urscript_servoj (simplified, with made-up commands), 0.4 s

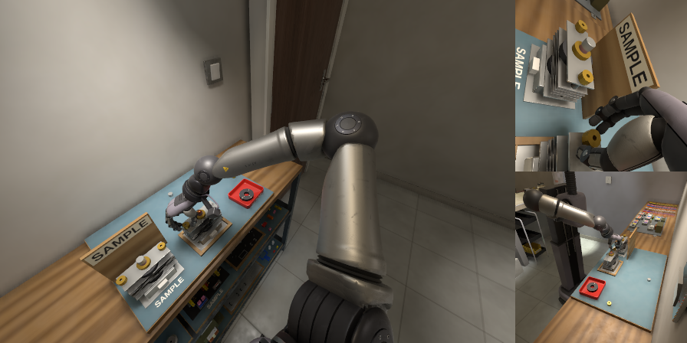R joints 142 50 31 116 131 31 152, 459 -109 121, 0 0 -100, 52 86 0, 23, tips 13 22 104, 20 58 105, 6 58 105, -9 35 50. Torso joints 763. Base. Camera 111 -59 583, 54 -51 -67, -69 -73 0
servoj([2.4727, 0.8799, 0.5386, 2.0176, 2.2882, 0.5379, 2.6545])
rq_move(181)
set_thumb([0.013, 0.022, 0.104])
set_index([0.020, 0.058, 0.105])
set_middle([0.006, 0.058, 0.105])
set_ring([-0.009, 0.035, 0.050])
set_torso([0.763])
set_base([0.000, 0.000, 0.0000])

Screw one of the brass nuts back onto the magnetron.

servoj([2.0703, 0.8321, 0.9499, 1.6347, 2.5520, 1.1604, 1.7070])
rq_move(178)
set_thumb([0.013, 0.021, 0.104])
set_index([0.020, 0.058, 0.106])
set_ring([-0.008, 0.033, 0.055])
set_base([0.000, 0.000, 0.0001])
